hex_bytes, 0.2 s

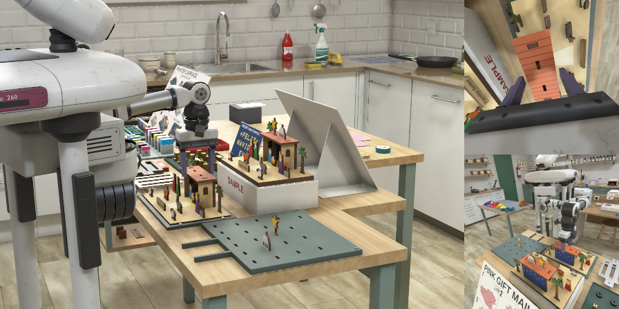R -103 528 1879, 0 100 0, -93 0 -37, 69. Base. Camera 1483, 0 25 97, 100 1 0

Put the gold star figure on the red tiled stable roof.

8247FF747800800800BD3800800800
